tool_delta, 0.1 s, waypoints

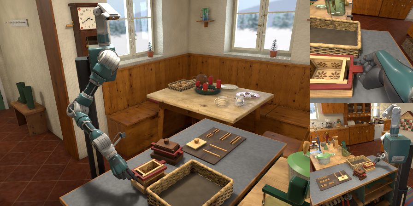R -147 750 984, 44 88 18, 39 0 -92, 0, tips 17 45 121, 27 73 127, 5 45 120, -10 43 56, -22 42 51. Base. Camera 1632, -1 35 94, 100 4 0

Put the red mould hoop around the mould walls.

R495500509500500500501t506530482i491455479m501510505r500499500l501500500 B501500500
